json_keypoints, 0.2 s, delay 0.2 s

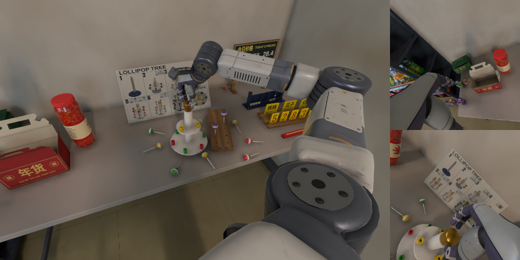R 526 -493 238, 0 0 -100, 95 -31 0, 41, tips 14 19 124, 24 75 125, 6 75 125, -10 40 66, -21 39 60. L 623 80 547, 0 0 -100, -100 0 0, 96, tips 15 12 123, 21 -106 124, 4 -106 125, -13 -107 122, -28 -104 102. Base. Head -48 42. Camera 105 -63 630, 50 -56 -66, -75 -66 0
{"right": {"points": [525.7, -493.1, 357.7, 497.0, -483.8, 237.6, 554.9, -502.6, 237.7], "thumb": [14.4, 18.9, 124.3], "index": [23.6, 74.6, 125.3], "middle": [6.5, 74.9, 125.4], "ring": [-9.6, 40.0, 65.5], "little": [-21.3, 39.3, 59.6]}, "left": {"points": [622.8, 80.0, 667.2, 564.8, 79.9, 547.2, 680.8, 79.9, 547.2], "thumb": [15.1, 12.0, 123.1], "index": [21.1, -105.7, 124.2], "middle": [4.0, -106.2, 125.3], "ring": [-12.5, -106.9, 121.5], "little": [-28.1, -104.4, 102.2]}, "base": [0.0, 0.0, 0.000], "head": [-0.844, 0.727]}

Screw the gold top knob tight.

{"right": {"points": [525.7, -493.4, 357.8, 501.4, -485.6, 237.7, 550.4, -501.4, 237.9], "thumb": [15.4, 23.9, 124.3], "index": [23.6, 69.6, 125.3], "middle": [6.5, 69.9, 125.4], "ring": [-9.6, 40.0, 65.3], "little": [-21.0, 38.7, 59.0]}, "left": {"points": [623.2, 80.2, 667.0, 565.2, 80.2, 547.0, 681.2, 80.2, 547.0]}, "base": [-0.1, 0.0, 0.000], "head": [-0.841, 0.727]}
